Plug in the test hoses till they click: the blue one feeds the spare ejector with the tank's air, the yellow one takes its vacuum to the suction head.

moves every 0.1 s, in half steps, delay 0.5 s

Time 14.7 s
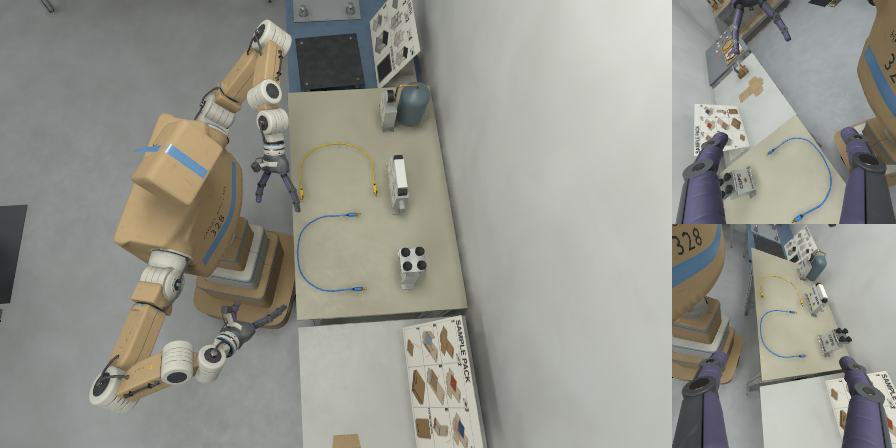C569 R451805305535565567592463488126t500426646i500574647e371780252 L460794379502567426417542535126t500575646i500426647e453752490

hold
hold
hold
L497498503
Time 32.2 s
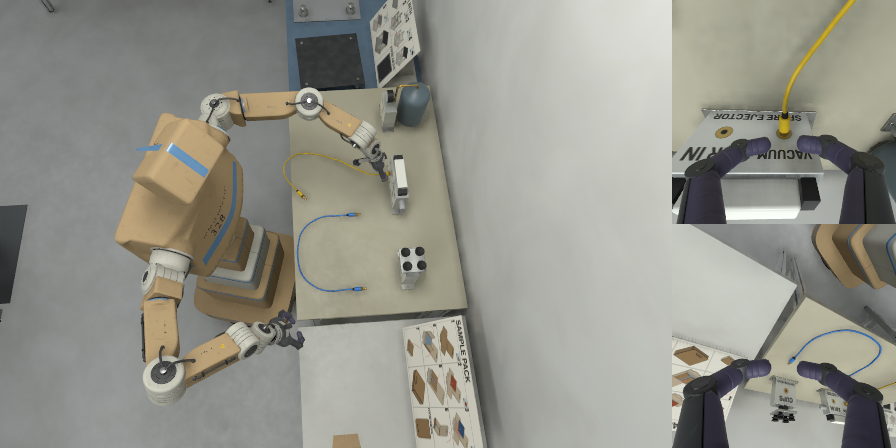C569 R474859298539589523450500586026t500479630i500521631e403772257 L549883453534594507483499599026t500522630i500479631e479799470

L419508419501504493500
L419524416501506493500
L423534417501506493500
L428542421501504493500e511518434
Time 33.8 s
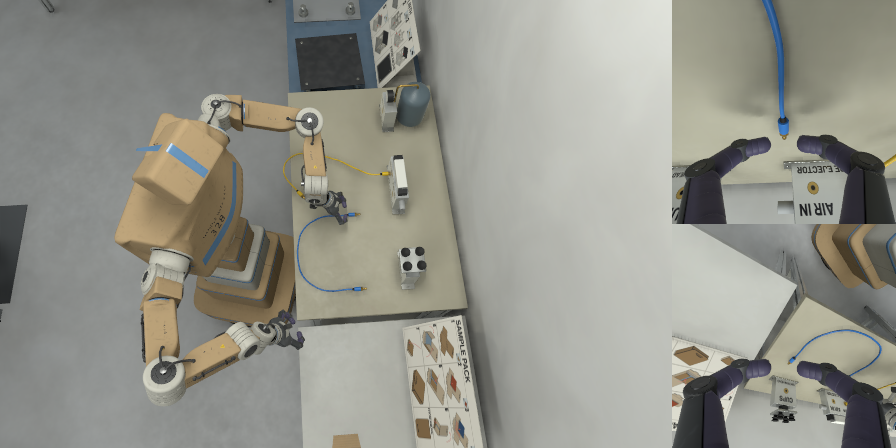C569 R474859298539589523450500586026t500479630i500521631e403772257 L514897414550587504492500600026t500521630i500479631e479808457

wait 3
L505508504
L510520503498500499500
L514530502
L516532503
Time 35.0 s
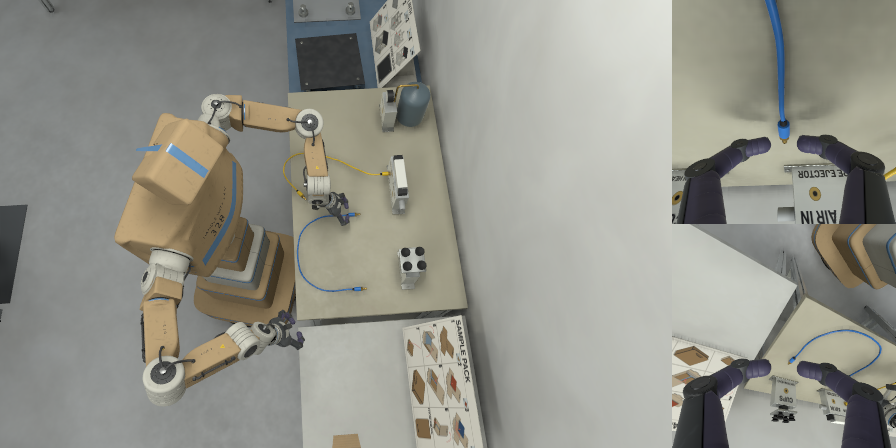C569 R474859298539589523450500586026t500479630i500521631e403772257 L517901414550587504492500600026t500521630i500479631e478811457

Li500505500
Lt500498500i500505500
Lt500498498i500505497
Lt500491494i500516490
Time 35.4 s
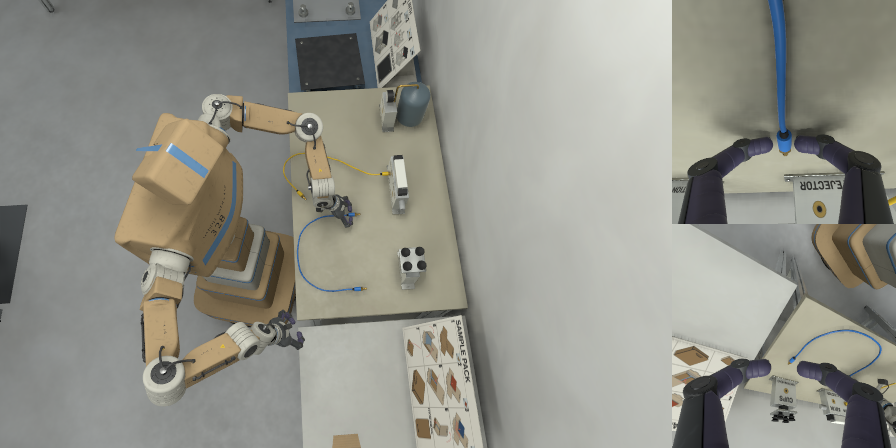C569 R474859298539589523450500586026t500479630i500521631e403772257 L519906414550587504492500600019t500518630i500482631e478814456

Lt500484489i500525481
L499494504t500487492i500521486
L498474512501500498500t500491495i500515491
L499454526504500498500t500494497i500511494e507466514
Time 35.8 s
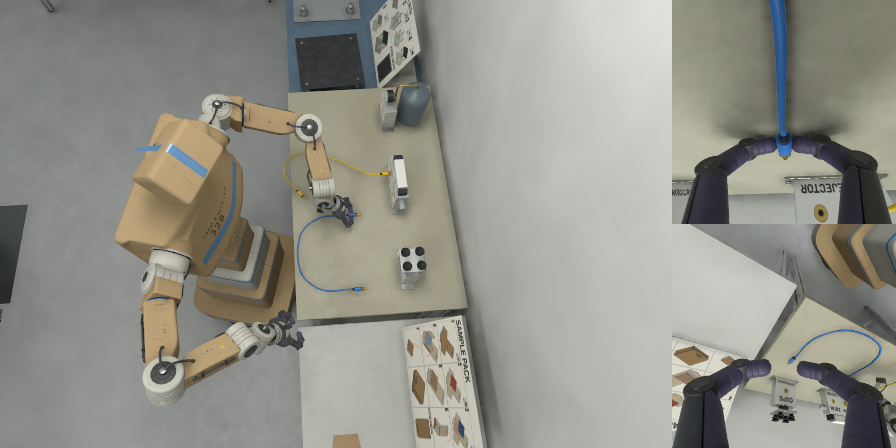C569 R474859298539589523450500586026t500479630i500521631e403772257 L520907414550586503493500600013t500516630i500486631e478815456

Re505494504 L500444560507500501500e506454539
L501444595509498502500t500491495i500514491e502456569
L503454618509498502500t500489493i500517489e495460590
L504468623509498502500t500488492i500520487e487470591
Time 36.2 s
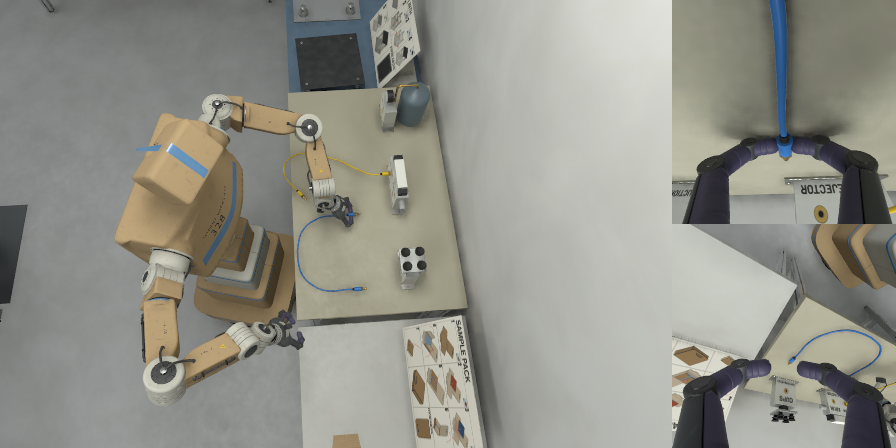C569 R474859298539589523450500586026t500479630i500521631e403772257 L520907414550587503493500600010t500514629i500488629e478815456

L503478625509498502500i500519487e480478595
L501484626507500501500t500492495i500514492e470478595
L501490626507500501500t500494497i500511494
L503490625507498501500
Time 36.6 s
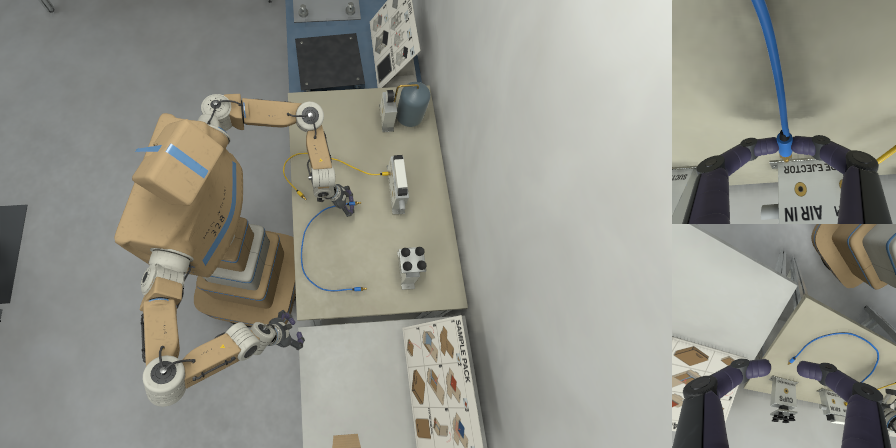C569 R474859298539589523450500586026t500479630i500521631e403771257 L520897425550586507492496600010t500515629i500488629e479806466

L503494625507498501500t500494496
L504496623507500501500t500491496i500514493
L506496627508500499500
L509496627508500499500
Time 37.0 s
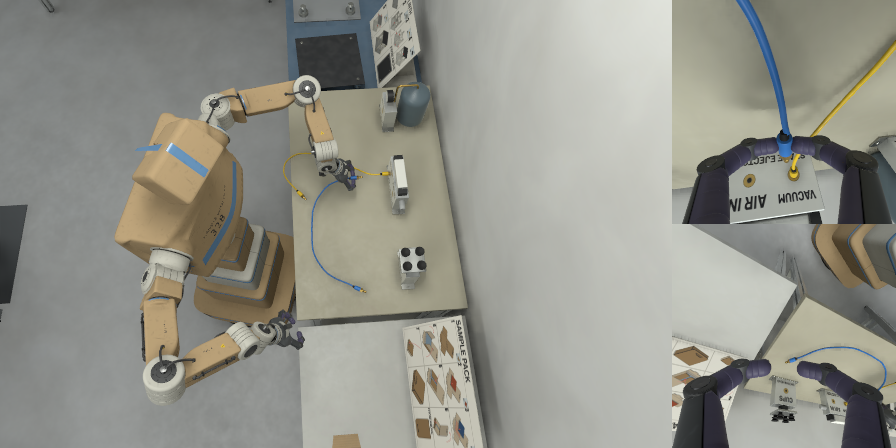C569 R474859298539589523450500586026t500479630i500521631e403771257 L521892451550586512492491599010t500514629i500488629e474801486

L510498623508498499500
L512498622508498499500
L519500620508500499500t500489494i500517490
L526502618508500499500t500487492i500520487
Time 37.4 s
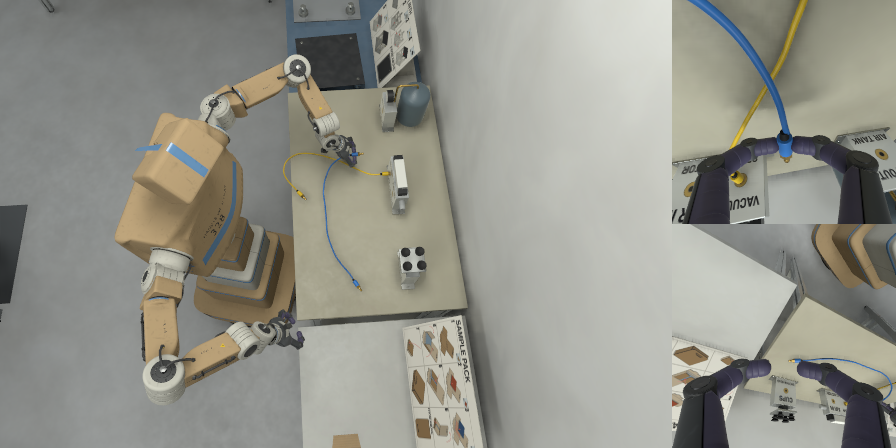C569 R474859298539589523450500586026t500479630i500521631e403771257 L522892477549586517491486599010t500515629i500488629e464799504

L533504598508500499500t500485491i500522485
L537506575508500499500t500484489i500525482
L537506546t500482487i500527479
L533506523506500499500t500481487i500528478
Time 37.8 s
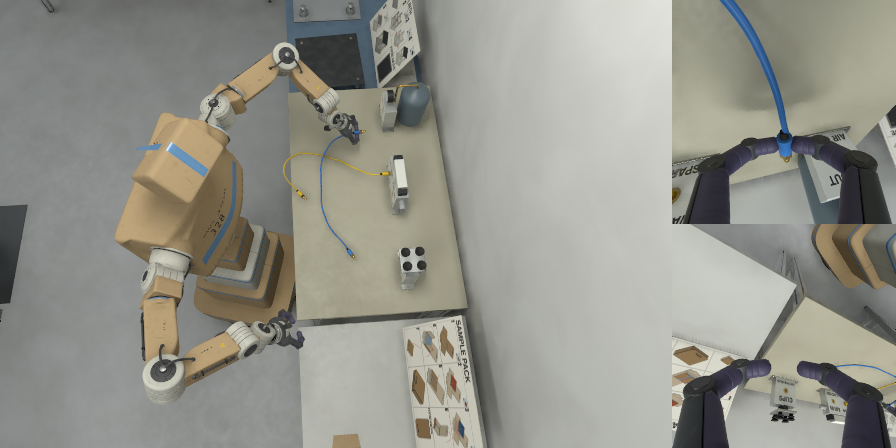C569 R474859298539589523450500586026t500479630i500521631e403771257 L525892503549585522490480598010t500514629i500488630e454800515

L519502505
hold
Lt500484489i500525482
Lt500488492i500520487
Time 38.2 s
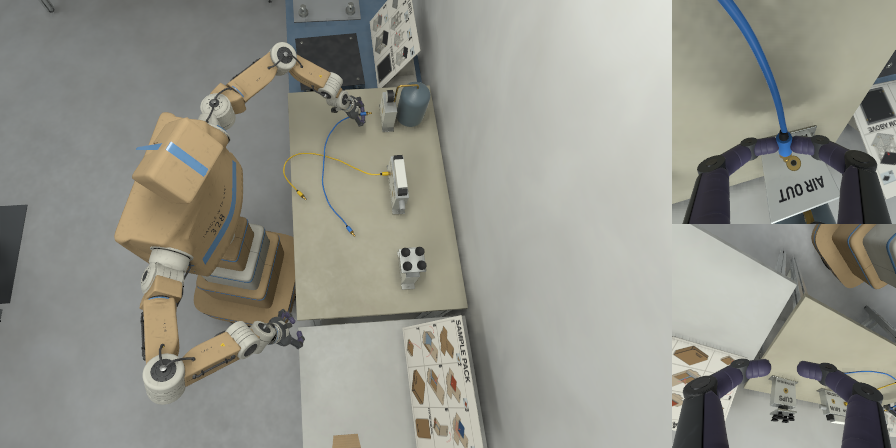C569 R474859298539589523450500586026t500479630i500521631e403771257 L532893525548583527491475596010t500514629i500488630e453803515

Lt500491495i500515492
Lt500492495
hold
L498496496
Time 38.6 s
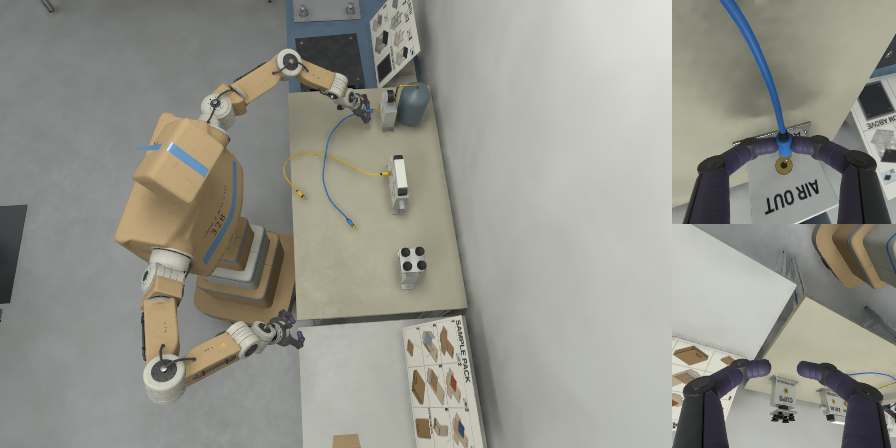C569 R474859298539589523450500586026t500479630i500521631e403771257 L537895528548583529491472596009t500514630i500488630e457804512

hold
hold
hold
L503496500499500507500
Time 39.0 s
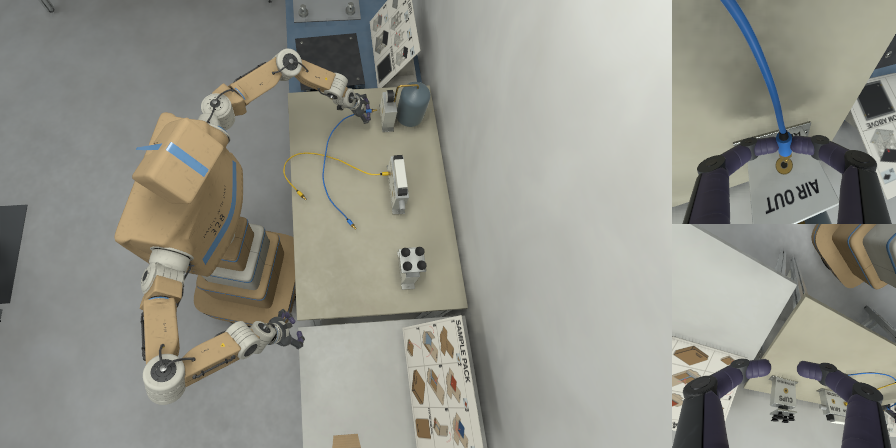C569 R474859298539589523450500586026t500479630i500521631e403771257 L537895528548583529491472596010t500514630i500488630e457804512

L508496496497498513500
L512494495497498516500t500490494i500516491
L512494495498498514500t500491495i500514492
L510494498499500510500
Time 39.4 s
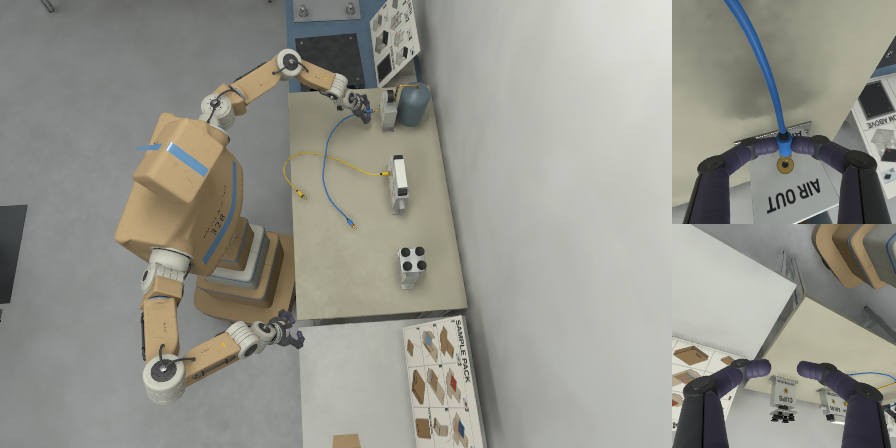C569 R474859298539589523450500586026t500479630i500521631e403771257 L537895527548583529491472596010t500514630i500488630e457804512

L508494499
L510494501
L513496500
L514498502
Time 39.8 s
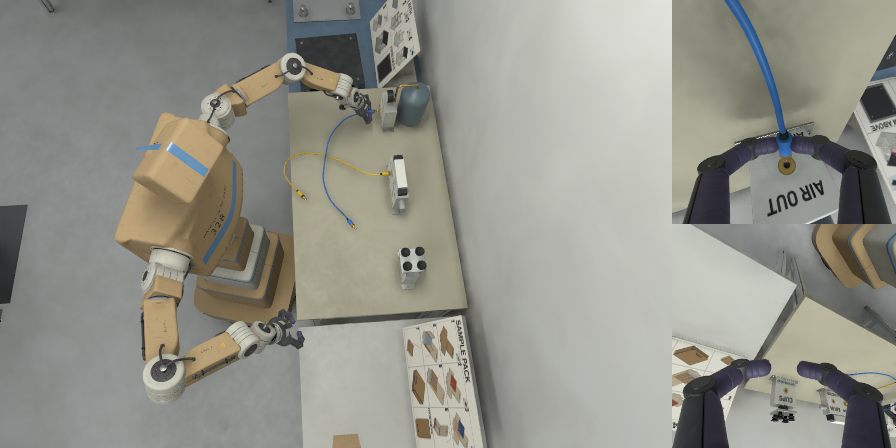C569 R474859298539589523450500586026t500479630i500521631e403771257 L539895527542586528492473596010t500514630i500488630e462805507

L517498501
L518496500t500490494i500516491
L520496501501500498500t500489493i500519489
L519500503501498498500t500487491i500521486
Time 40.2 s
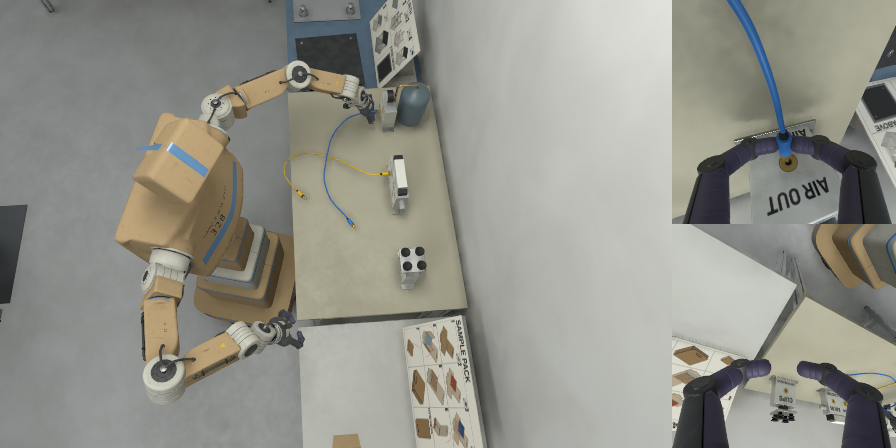C569 R474859298539589523450500586026t500479630i500521631e403771257 L541894527538588527493473596010t500514630i500488630e466806501

L524496499t500485491i500524484
L525492498500502497500t500484490i500526481
L524492496t500482489i500529479
hold
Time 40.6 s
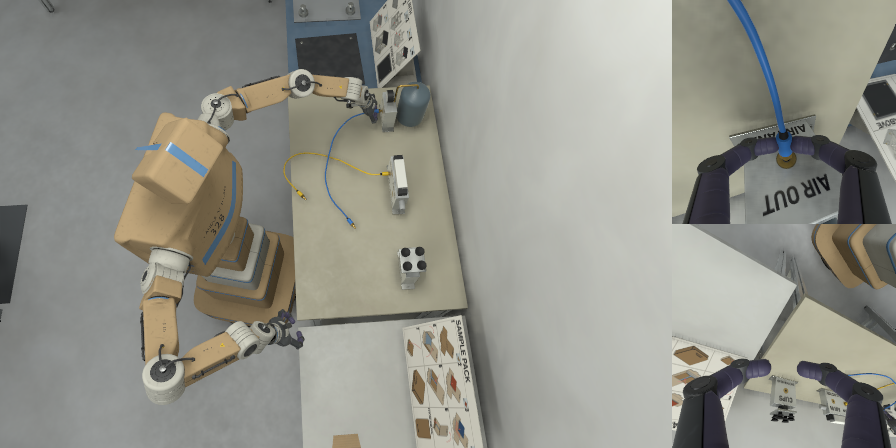C569 R473859298539589523450500586026t500479630i500521631e403771257 L545895528538589527493473596010t500514629i500488630e469810495

hold
hold
hold
L498498499501498498500e496482515
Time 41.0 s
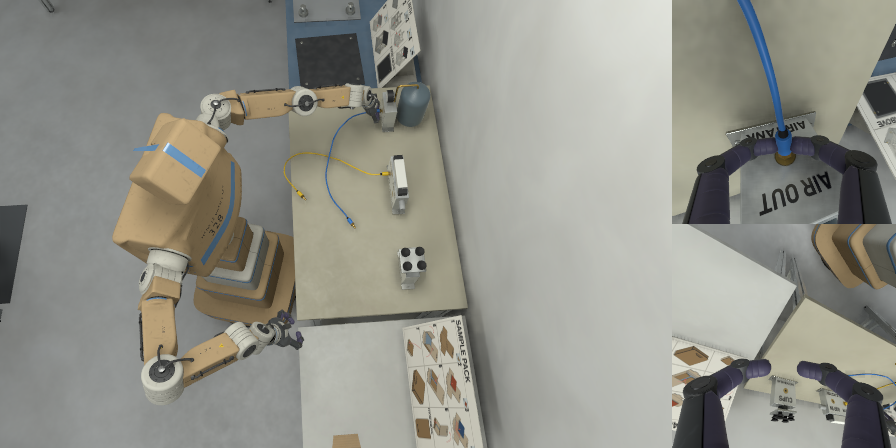C569 R473859298539589523450500586026t500479630i500521631e403771257 L547894528538588528492473596009t500514629i500488629e472818484

L493496496501500498500e496464533
L491494495
L492494494
L492494494
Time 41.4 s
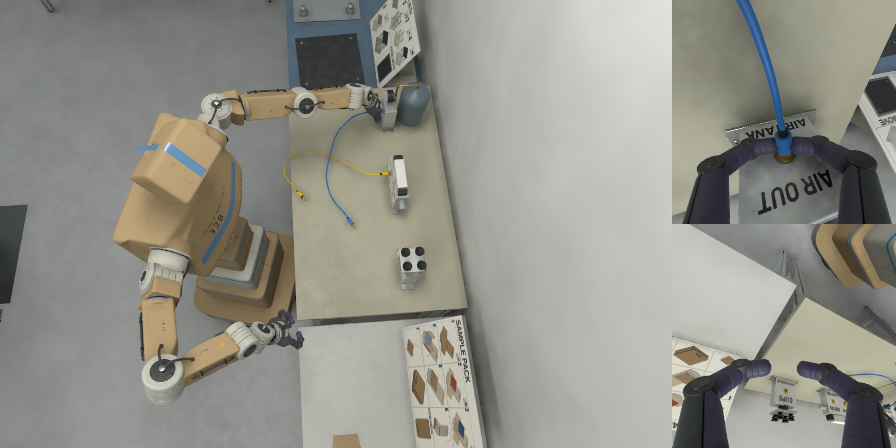C569 R473859298539589523450500586026t500479630i500521631e403771257 L548895528537589528493473596009t500513628i500488629e472818484

hold
hold
L495496496t500485490i500522484
L500496497t500495497i500509496
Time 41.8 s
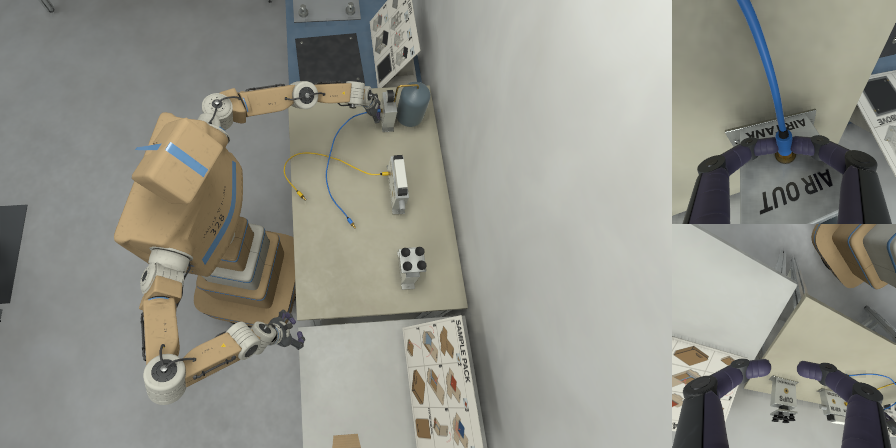C569 R474859298539589523450500586026t500479630i500521631e403771257 L547895528538588529492472596009t500514629i500488629e471813489

Lt500501500i500499500
L495496496t500503500i500497500
L483484489498504499500t500505500i500495500
L473464480496510499500t500507500i500491500
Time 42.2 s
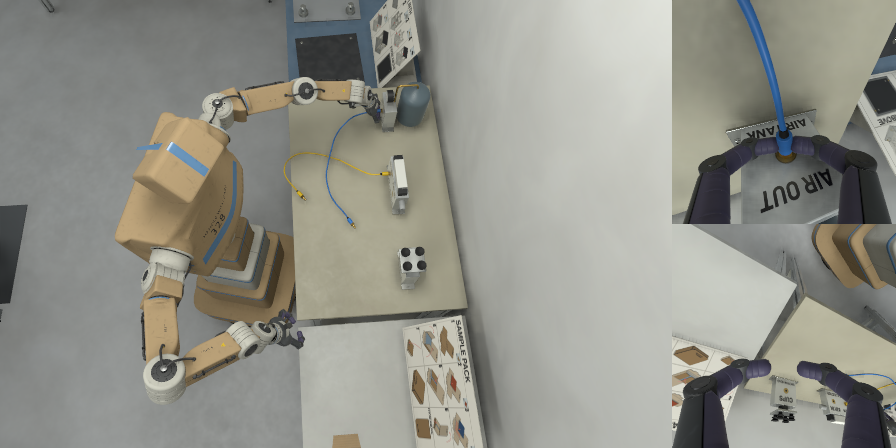C569 R474859298539589523450500586026t500479630i500521631e403771257 L547894528538588528492473596009t500514629i500488630e471812491

L458444460494518498500t500506500i500493500e444444599
L446434437493524499500t500502500e434454588
L439430417491530498500t500499500i500499500
L436440405490532499500
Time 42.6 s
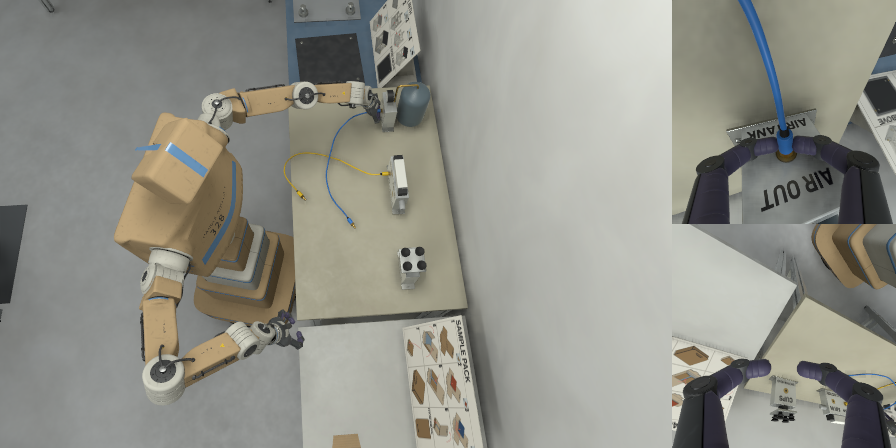C569 R474859298539589523450500586026t500479630i500521631e403771257 L547894528538588528492473596013t500516630i500487630e471813489

L434446398489534501500
L437452395487534503500
L437458395489532504500
L436462392489532504500
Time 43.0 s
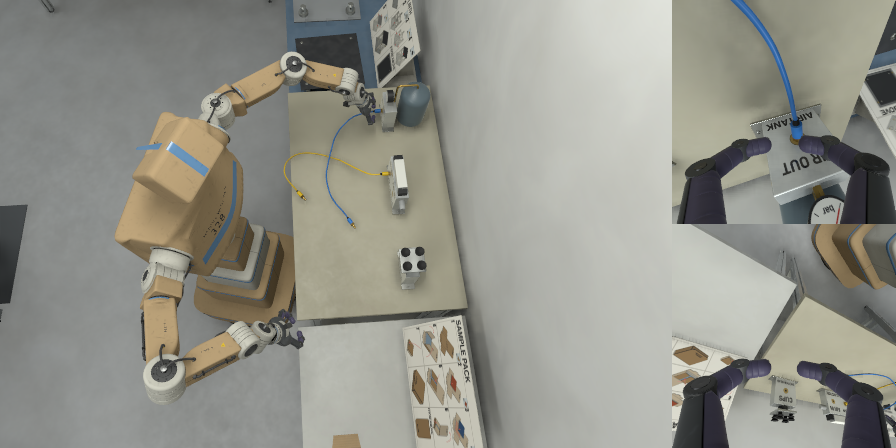C569 R474859298539589523450500586026t500479630i500521631e403771257 L540885519542588521503476597028t500523630i500479630e460802509

L436466392489534504500
L438466391488536505500
L438466393488536505500e505482494
L438466391488538505500
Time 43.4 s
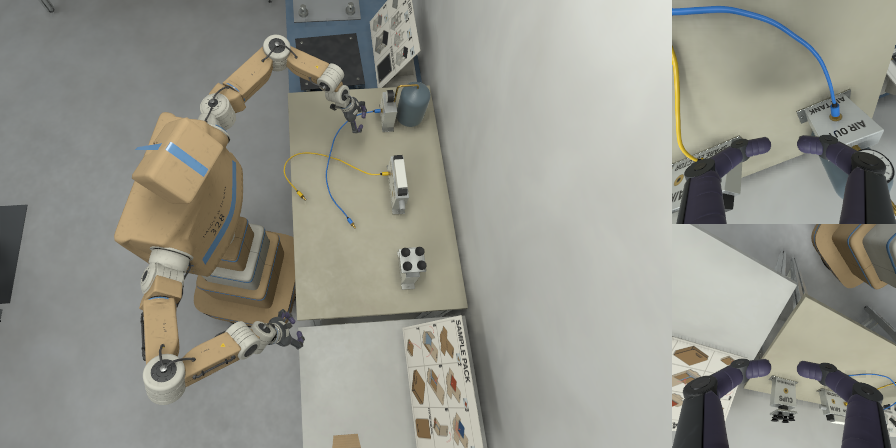C569 R474859298539589523450500586026t500479630i500521631e403771257 L526873496546589503528483594026t500522630i500479630e448797520

L443470403489536507500
L453474419491532508500
L465482439492528506500
L476488460492526506500
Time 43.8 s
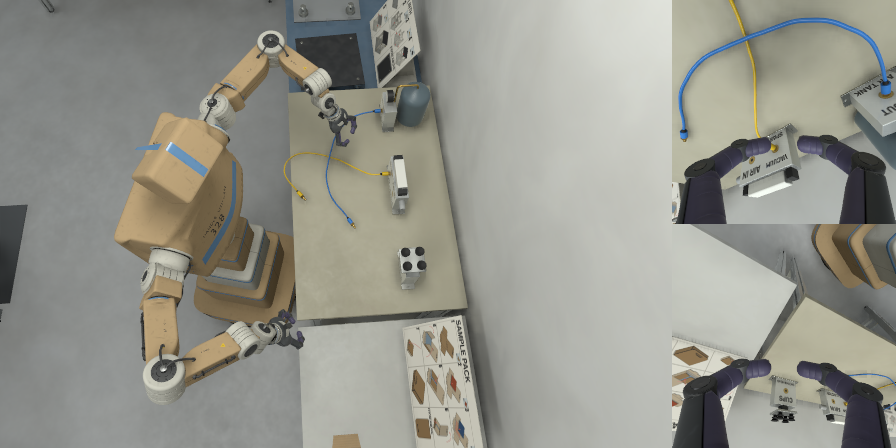C569 R474859298539589523450500586026t500479630i500521631e403771257 L515867477544589489547488588026t500522630i500479630e446796521

L487492481493518505500
hold
hold
hold
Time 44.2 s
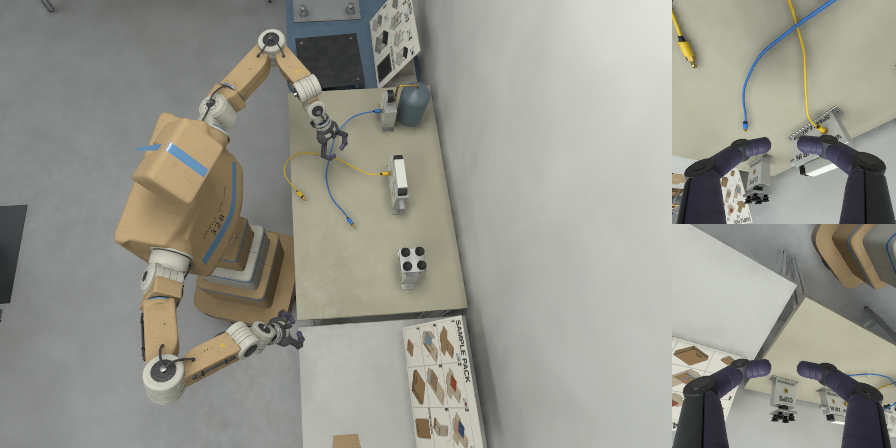C569 R474859298539589523450500586026t500479630i500521631e403771257 L504861456536589473567496574026t500522630i500479630e448793519

hold
hold
L497498500
hold
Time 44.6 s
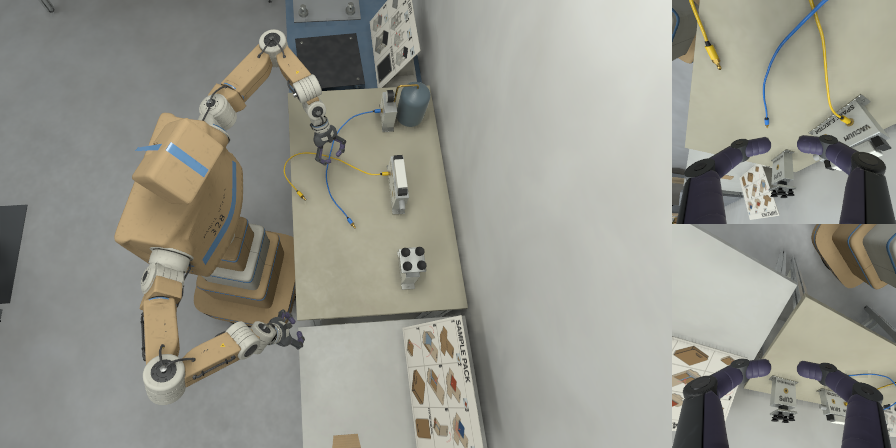C569 R474859298539589523450500586026t500479630i500521631e403771257 L501859451529589465576500565026t500522630i500479630e449792519

hold
L503512481498502499500
L511528459498504499500
L520546436500504497500
L524558418498504496500
L525564411497506497500
L526566412497506497500
L528570414495504496500e554536426
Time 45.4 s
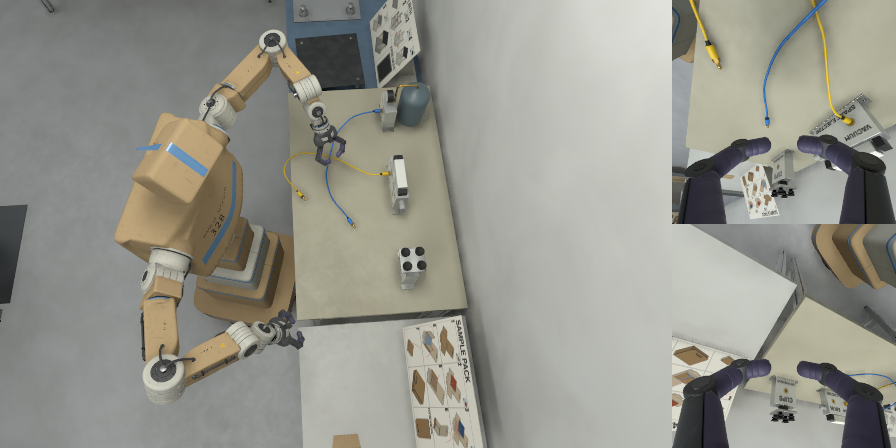C569 R474859298539589523450500586026t500479630i500521631e403771257 L501860449529589464576501564026t500522630i500479630e450793518

L525572420e545544428
L521568434498504496500e534544434
L517564449
L513550469498502496500
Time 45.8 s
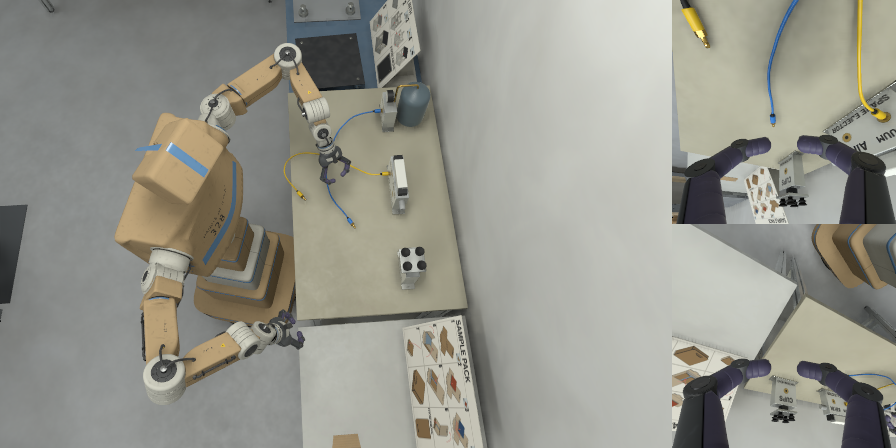C569 R474859298539589523450500586026t500479630i500521631e403771257 L506872434529588462579501561026t500522630i500479630e462797507

L508536484
L502518494
L498506499
hold
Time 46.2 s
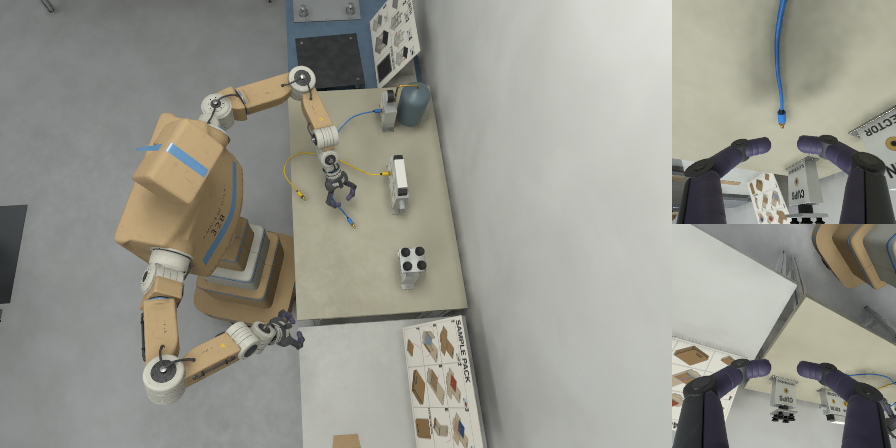C569 R474859298539589523450500586026t500479630i500521631e403771257 L512887417528587460581501559026t500522630i500479630e471806492

hold
hold
hold
L499496504
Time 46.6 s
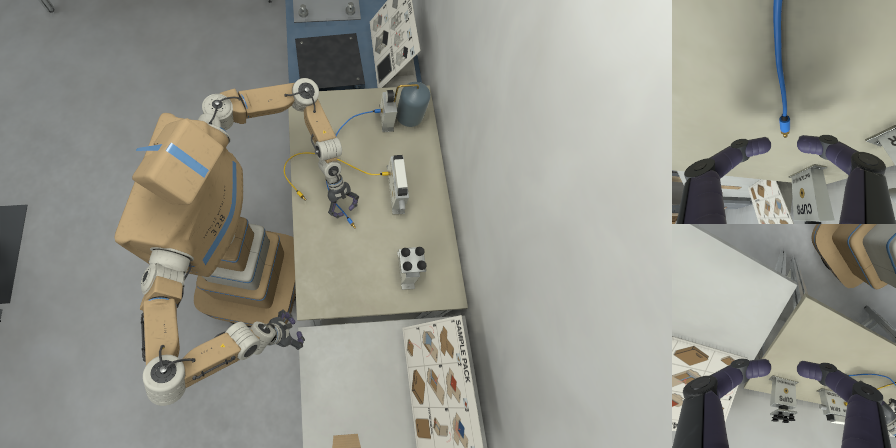C569 R474859298539589523450500586026t500479630i500521631e403771257 L514896412529587459581500558026t500522630i500479630e473811487

hold
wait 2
L503510497
L506522490
L509530486
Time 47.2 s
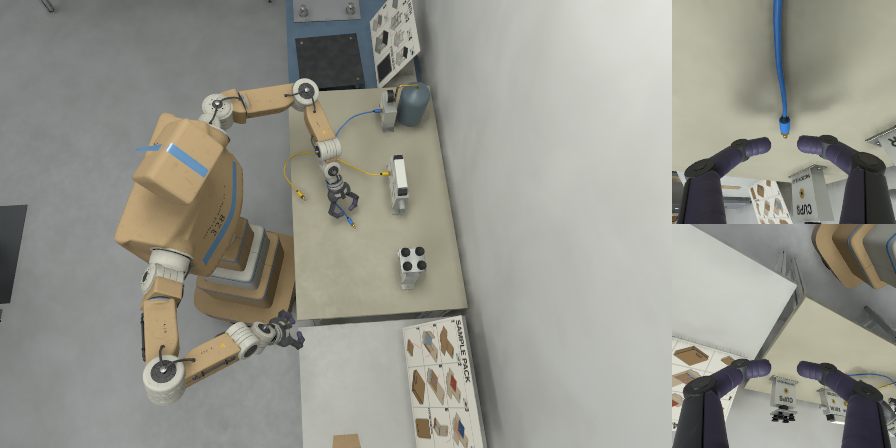C569 R474859298539589523450500586026t500479630i500521631e403771257 L514896412529587459581500558026t500522630i500479630e473811487

L510534485
L510532485
L506530487500500500500t500495500i500505500
L506520490
L502514494
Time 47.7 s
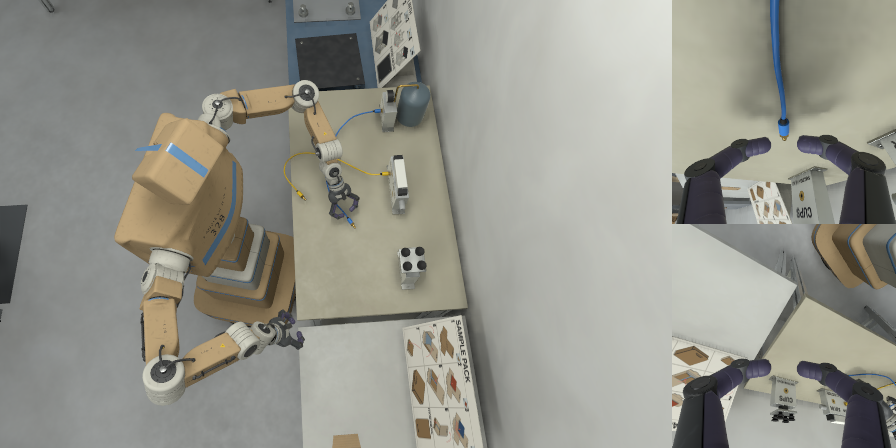C569 R474859298539589523450500586026t500479630i500521631e403771257 L515898411529587459581500558026t500522630i500479630e473813485

L500506497t500497500i500505500
hold
Lt500498501i500504501
Lt500499499i500505498
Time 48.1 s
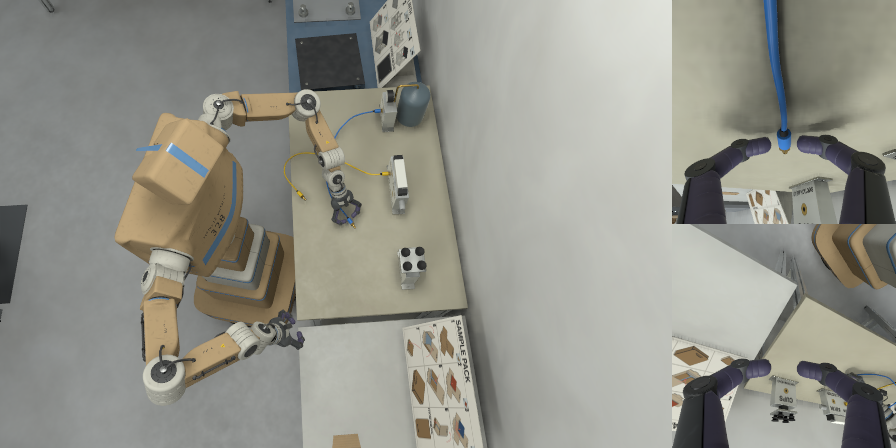C569 R474859298539589523450500586026t500479630i500521631e403771257 L517906408529587459581500558021t500519630i500481630e474818479

Lt500491494i500516490
Lt500484489i500525481
hold
L499494502t500487493i500521487
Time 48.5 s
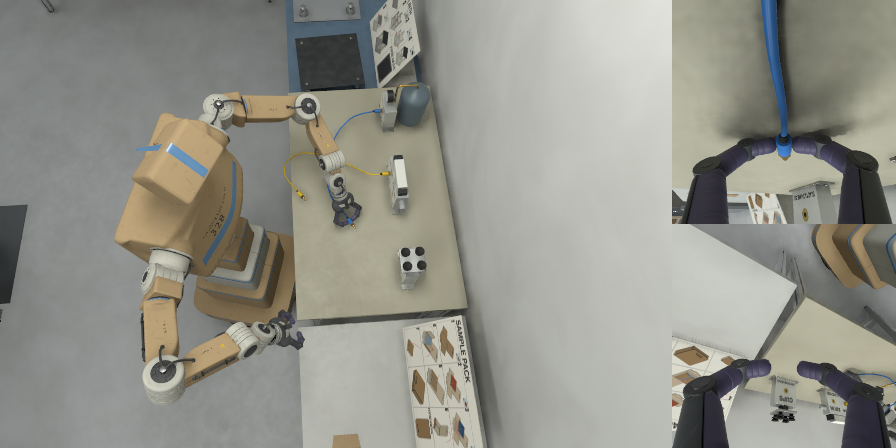C569 R474859298539589523450500586026t500479630i500521631e403771257 L518907407529587459581500558013t500516630i500486630e474819478

L499474504500494500500t500490496i500516492
L502450507498484499500t500492497i500513494
L509434520500468500500i500513493
L516432531499454502500t500491495i500515491e505464509
L524446540500446500500t500489493i500518489
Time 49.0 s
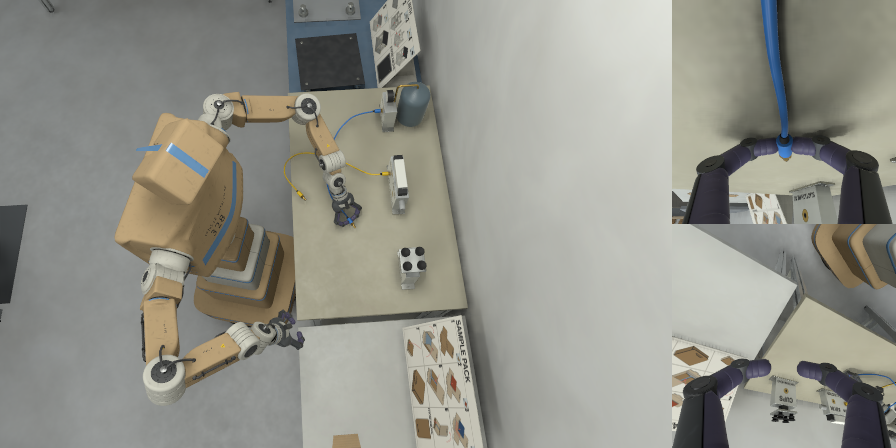C569 R474859298539589523450500586026t500479630i500521631e403771257 L518908407529587459581500558010t500514628i500488629e474819478

L527466546500442500500t500487492i500520486
L531482550502442501500t500485491i500523484
L536490551502442501500t500484489i500525481
L544498547500442500500t500482488i500528479
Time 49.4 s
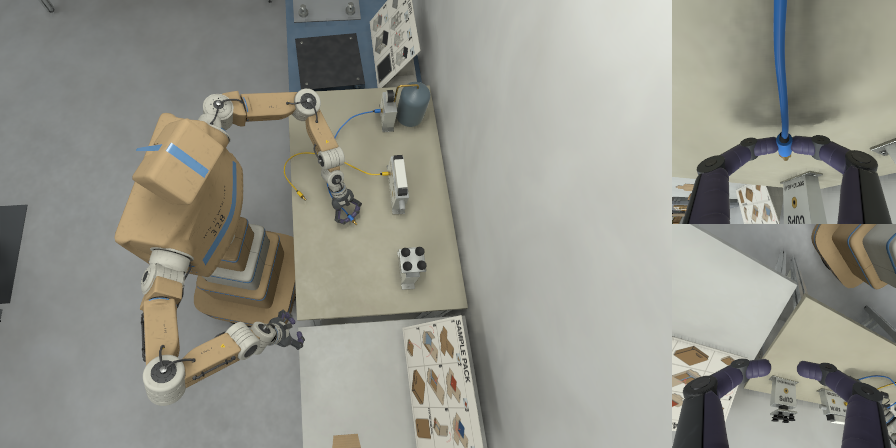C569 R474859298539589523450500586026t500479630i500521631e403771257 L519898410535587464571500570010t500514629i500488630e474813482

L549504544500444500500
L556508536502452501500
L555508528503462500500
L548508517501474498500
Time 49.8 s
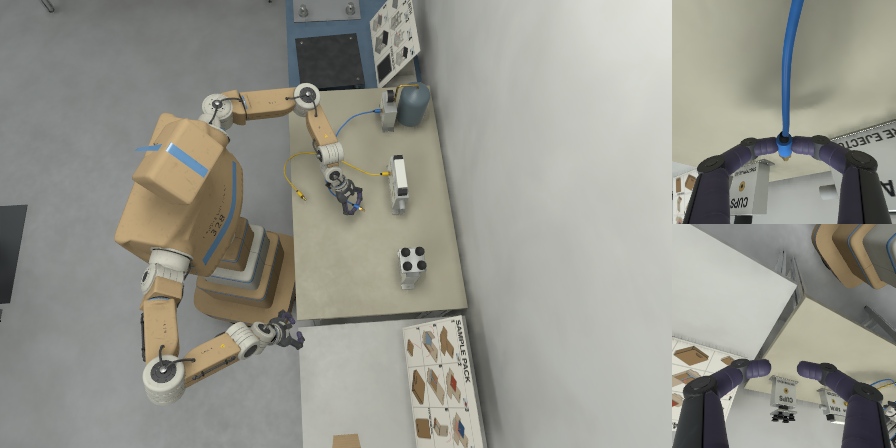C569 R474859298539589523450500586026t500479630i500521631e403771257 L525892418545587478543501591010t500514629i500488630e475811481

L536508510501484498500
L519504505500492500500
hold
Lt500483489i500526480
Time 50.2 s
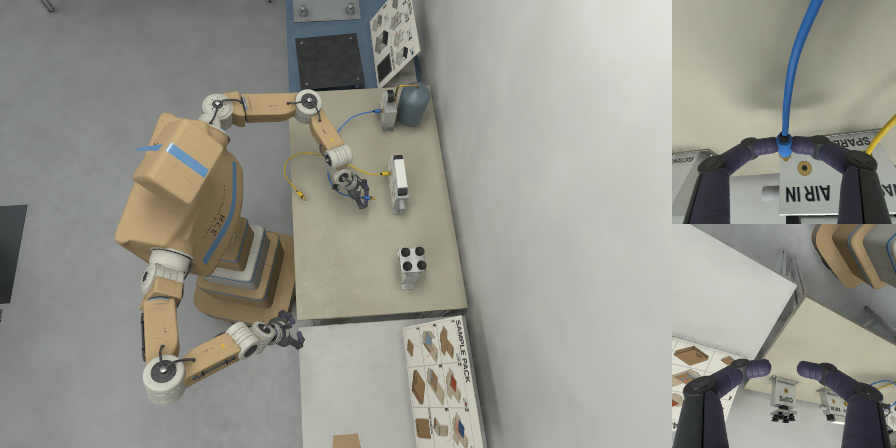C569 R474859298539589523450500586026t500479630i500521631e403771257 L536893427549587496506501600009t500514629i500488630e476813475

Lt500487492i500522485
L500498503t500490494i500517489
L506496505t500493496i500513492
L514496509
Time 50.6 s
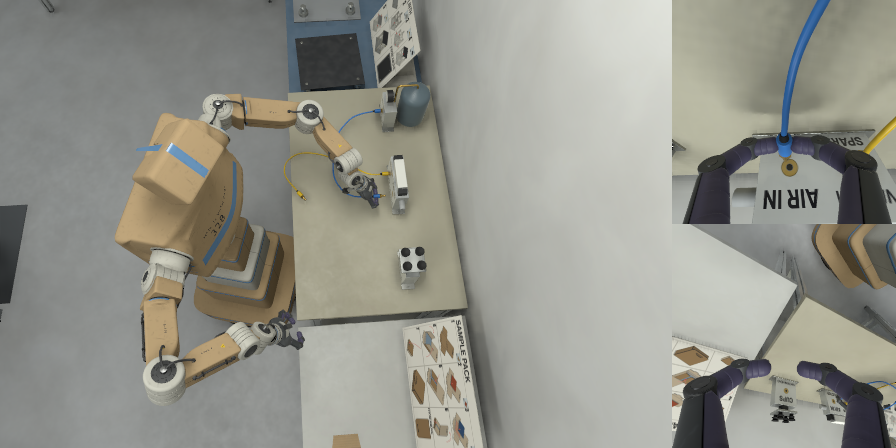C569 R474859298539589523450500586026t500479630i500521631e403771257 L544895429549587504492500600009t500514629i500488630e477814467

L516496508500502500500
L518496510
L515494507500502500500
L516496506
L516496503
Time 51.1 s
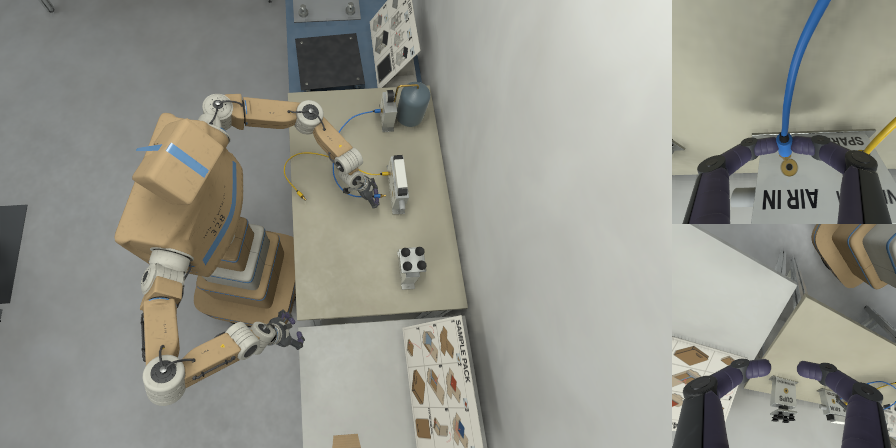C569 R474859298539589523450500586026t500479630i500521631e403771257 L545895430549587504492500600010t500514629i500488630e477814467

L515498504
L513496503500500500500
L515496504
L520496504t500490494i500516490
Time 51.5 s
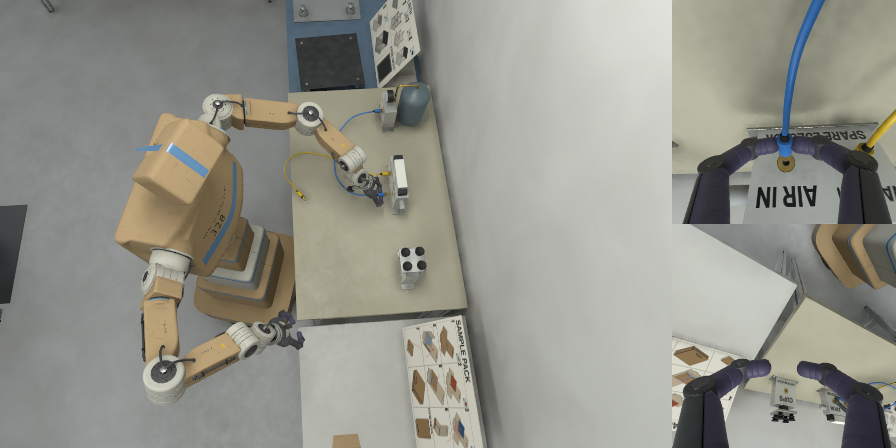C569 R474859298539589523450500586026t500479630i500521631e403771257 L549895431549587503493500600010t500515629i500488630e478814465

L522498505t500488493i500519488
L522496505t500486492i500521486
L526494506t500484491i500524484
L523496506t500483489i500526481
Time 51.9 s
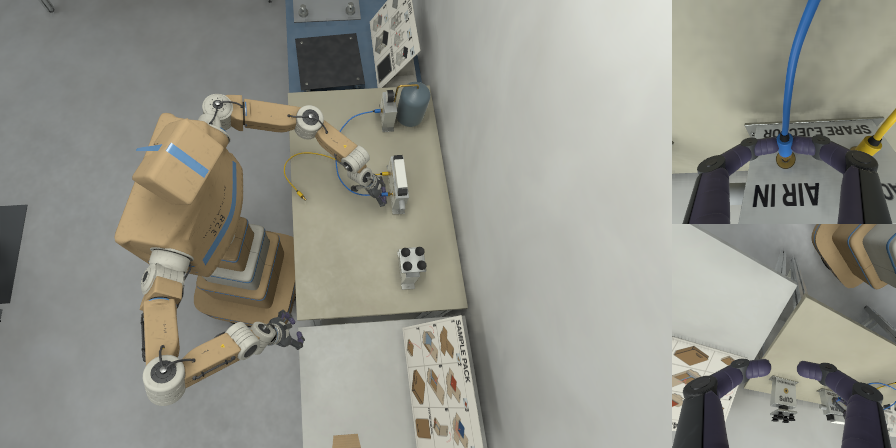C569 R474859298539589523450500586026t500479630i500521631e403771257 L552895431548587503493500600010t500515629i500488630e478814461

L520494507t500482489i500527481
hold
hold
L507494504
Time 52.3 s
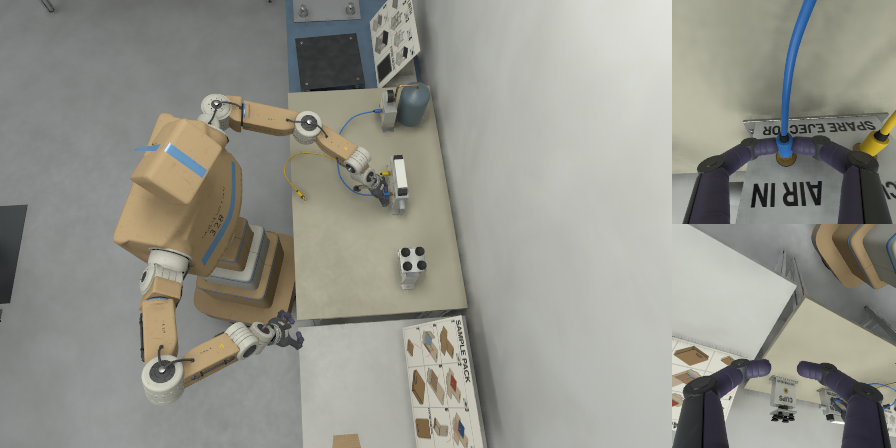C569 R473859298539589523450500586026t500479630i500521631e403771257 L555895431548588503493500600010t500514628i500488629e477814456

L497492503
L495492503
L493494502
L493494502
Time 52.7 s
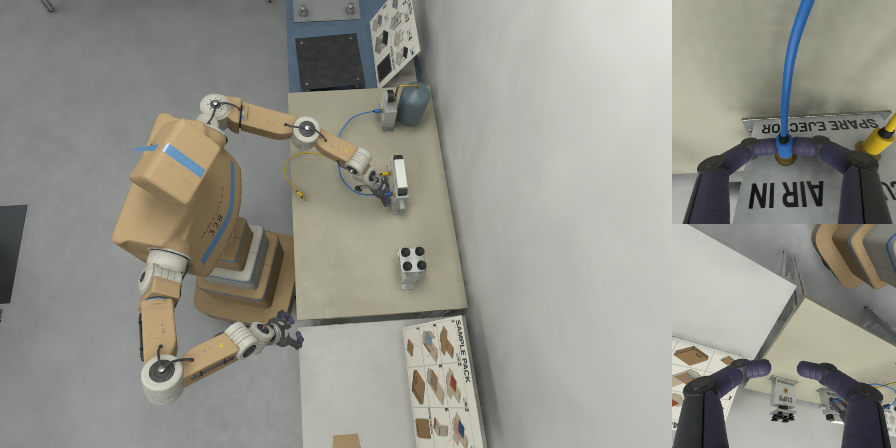C569 R473859298539589523450500586026t500479630i500521631e404771257 L556895431548588503494500600009t500514627i500488628e477815452

hold
Lt500484490i500525482
Lt500487492i500521486
Lt500490495i500516490
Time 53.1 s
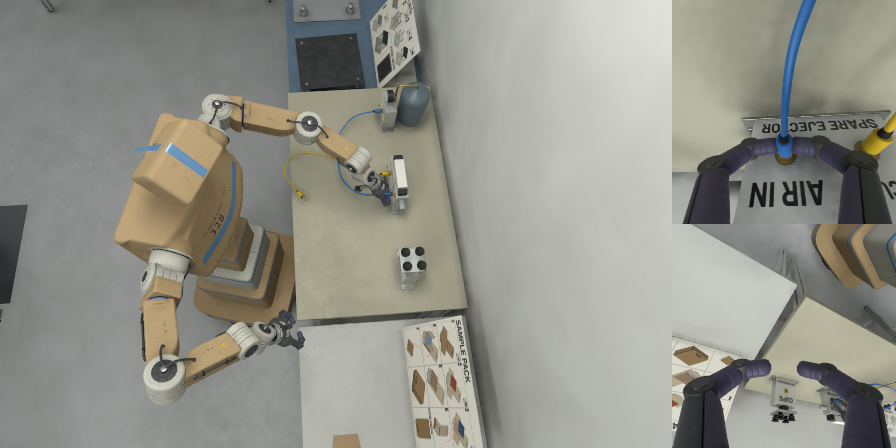C569 R474859298539589523450500586026t500479630i500521631e404771257 L555895431549587503493500600009t500514628i500488629e478814456

Lt500492497i500513493
L493496502t500492496
L492496504
hold
Lt500489494i500516490
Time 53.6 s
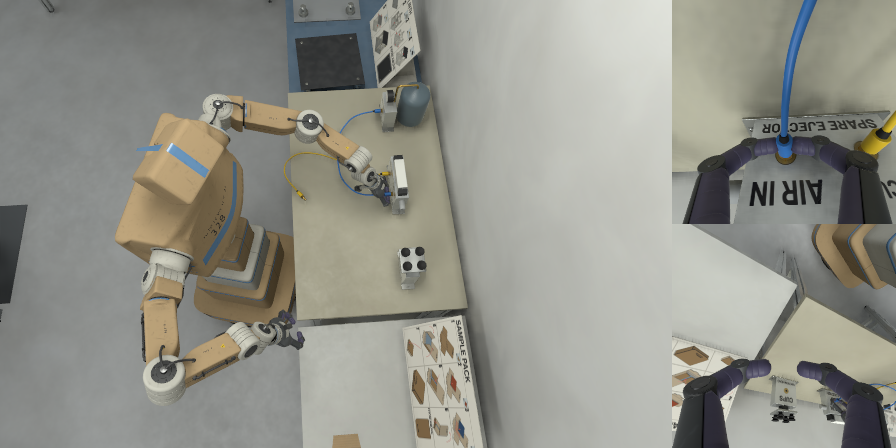C569 R474859298539589523450500586026t500479630i500521631e403771257 L555895431549587503493500600010t500514628i500488629e478814458

Lt500487492i500519487
Lt500486491i500522485
L495498503t500493496i500512494
L497498503t500501500i500501500
L499496504t500503500i500498500
